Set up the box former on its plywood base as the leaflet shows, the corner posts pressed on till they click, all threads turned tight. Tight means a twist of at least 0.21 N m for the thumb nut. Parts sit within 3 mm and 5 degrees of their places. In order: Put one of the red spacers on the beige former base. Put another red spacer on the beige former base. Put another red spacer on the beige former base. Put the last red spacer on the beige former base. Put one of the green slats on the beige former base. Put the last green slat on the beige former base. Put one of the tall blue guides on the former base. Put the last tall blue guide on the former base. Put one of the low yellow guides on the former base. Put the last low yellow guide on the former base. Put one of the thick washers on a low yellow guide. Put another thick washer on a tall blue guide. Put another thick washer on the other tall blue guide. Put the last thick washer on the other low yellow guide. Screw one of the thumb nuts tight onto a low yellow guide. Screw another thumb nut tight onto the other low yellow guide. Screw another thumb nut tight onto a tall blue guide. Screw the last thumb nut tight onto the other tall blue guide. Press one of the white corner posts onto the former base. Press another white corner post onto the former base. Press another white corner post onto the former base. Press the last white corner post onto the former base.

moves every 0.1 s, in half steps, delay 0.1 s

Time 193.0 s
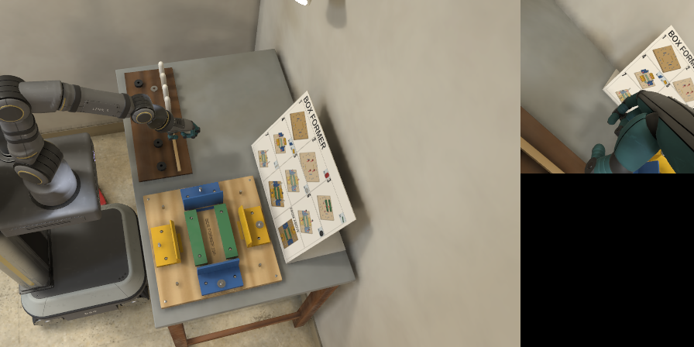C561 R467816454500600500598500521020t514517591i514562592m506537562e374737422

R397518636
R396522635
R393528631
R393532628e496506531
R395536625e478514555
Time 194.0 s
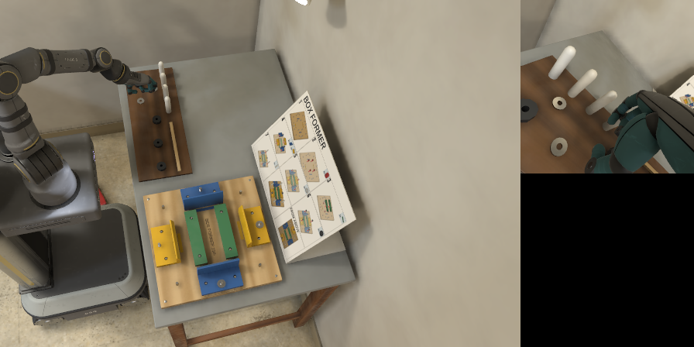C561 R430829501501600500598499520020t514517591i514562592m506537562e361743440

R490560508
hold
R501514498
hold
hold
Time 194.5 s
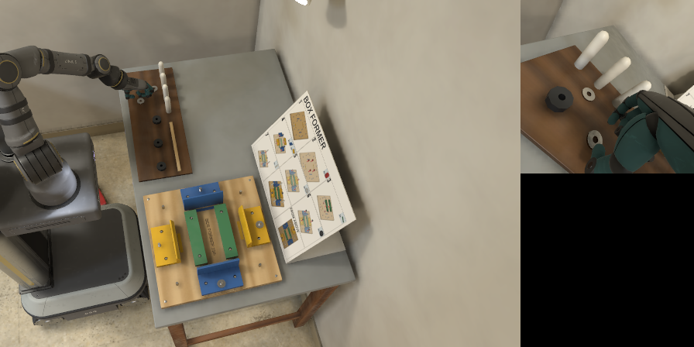C561 R426840504500600500598500521020t514517591i514562592m506537562e358748449

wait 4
R503498499
hold
hold
hold
R501510496
R502520494
R502528494
R501528496
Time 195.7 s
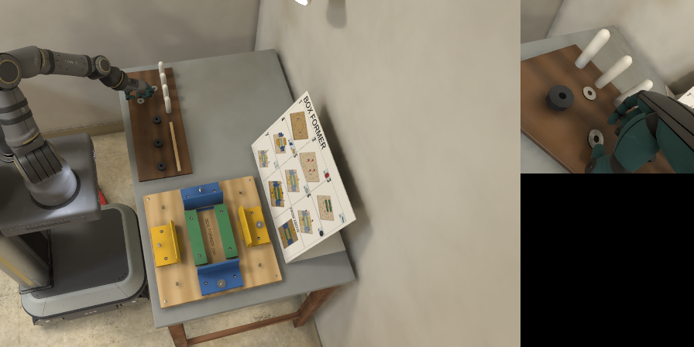C561 R426842504500600500598500521020t514517591i514562592m506537562e358748450

R501520498
hold
hold
hold
Rt500503500i500497500
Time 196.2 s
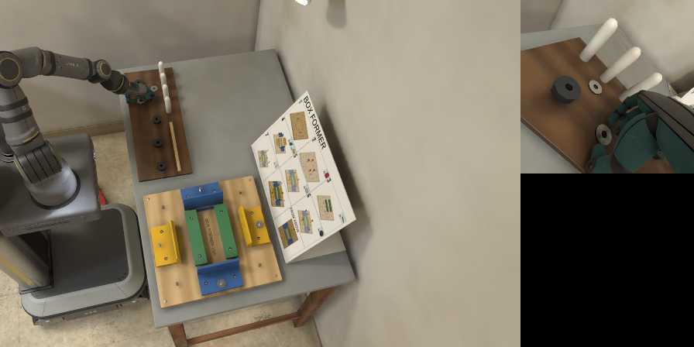C561 R426845503500600500598500521020t514517591i514561592m506537562e357750452

Rt501505500i501495500
Ri501495500
Ri501495500
Rt500502500i500495500
Rt500502500i500495500
Rt500502500i501495500
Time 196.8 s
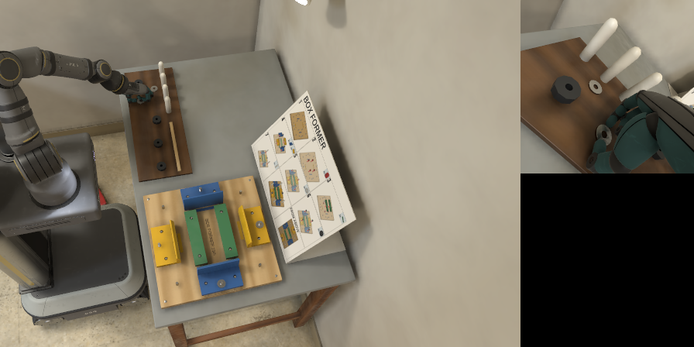C561 R426845504500600500598500521011t515522591i515554592m506537562e357750452

Rt499500499i500499499
Rt500503498i501497498m500500498
Rm500500497
Rt501504499i501496499
Rm500500497
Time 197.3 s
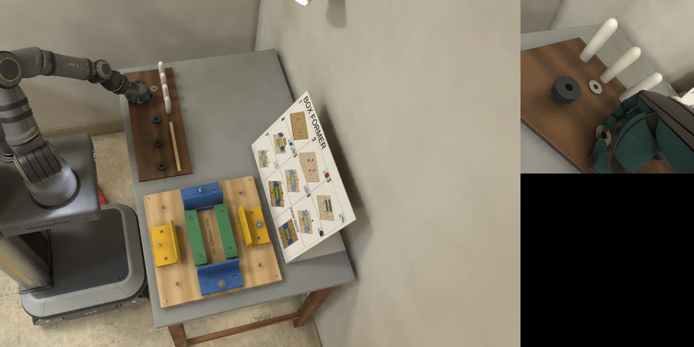C561 R426845503500600500598500521010t514522591i515553591m506537560e357750452

hold
Rm500500497
hold
hold
R501476498m500500498
R502448497
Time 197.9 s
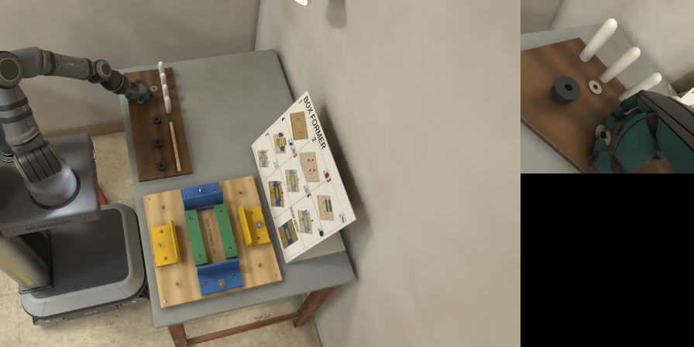C561 R426845503500600500598500521010t514523591i515553592m506537556e357749452

R508414491500498500500e520458434
R519394479500496500500
R546396453500492500500
R571412430500486500500
R592444405500482500500
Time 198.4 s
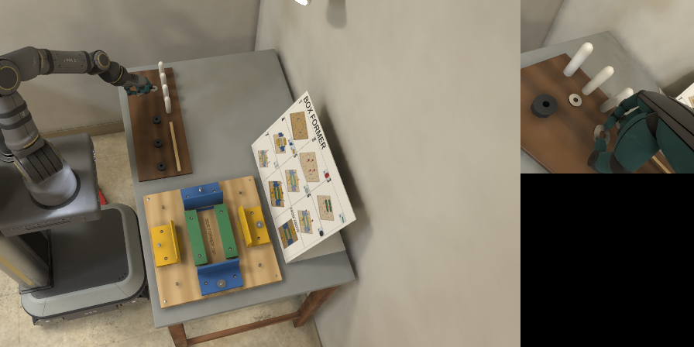C561 R428830501500600500597499523010t515523591i515553592m506537554e361743440

R599476395499480502500
R594510399499482502500
R582532410497484501500
R564542430498488499500
R545546451
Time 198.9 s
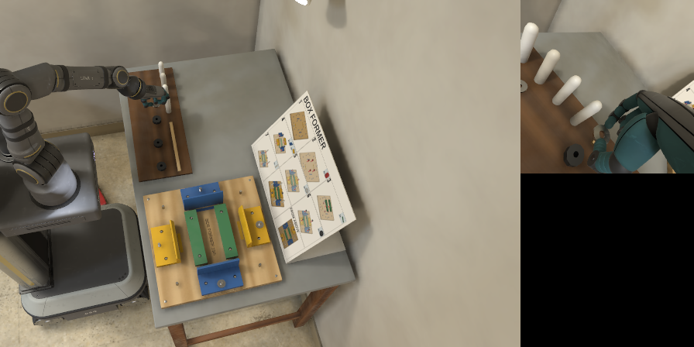C561 R445825484500600500594500534009t515523591i515553592m506537554e373738426

R526540472
R513534487
R505528496
R501526498
R501520498
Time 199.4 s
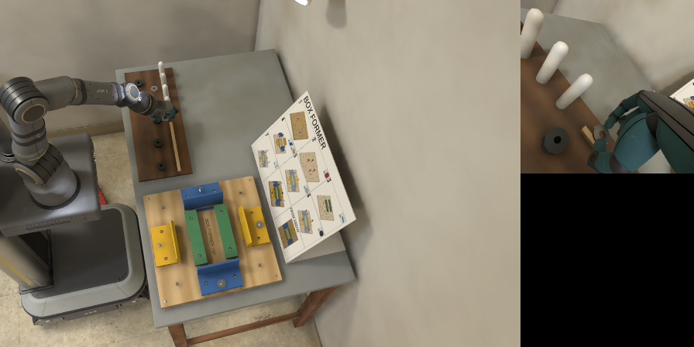C561 R451833478500600500593500537009t515523591i515553592m506537554e385739421

hold
hold
hold
hold
hold
